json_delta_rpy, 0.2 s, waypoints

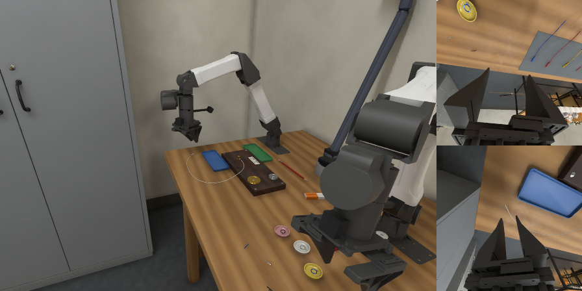R 430 -334 72, 3 3 -100, -55 84 1, 26. L 391 432 145, 27 10 -96, -6 99 9, 75. Camera 692 621 510, -33 -84 -43, -93 36 1

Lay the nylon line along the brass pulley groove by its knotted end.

{"right": {"position": {"x": -1.1, "y": -1.9, "z": -19.6}, "rotation": {"roll": -0.1, "pitch": 0.3, "yaw": 3.1}}, "left": {"position": {"x": 0.3, "y": 0.4, "z": -0.1}, "rotation": {"roll": 0.1, "pitch": 0.0, "yaw": -0.3}}}
